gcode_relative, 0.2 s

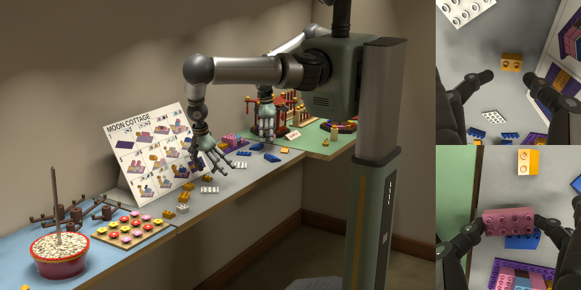R 437 -211 842, -16 -3 -99, -29 96 1, 56, tips 0 -37 145, 23 83 143, 0 37 146, -23 79 144. L 439 263 832, -5 -18 -98, 100 5 -6, 37, tips 0 28 145, 23 -95 136, 0 -27 146, -23 -103 129. Base. Camera -749 1889 1603, 54 -78 -32, -82 -57 0

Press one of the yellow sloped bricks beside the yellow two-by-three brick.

T1 G91 G1 X32.4 Y4.9 Z8.7 A-0.2 B0.0 C12.5 S41.7
T1 M100 (index) 0.0 -1.1 0.5
T2 G91 G1 X0.0 Y0.0 Z0.0 A0.0 B0.0 C0.0 S37.6
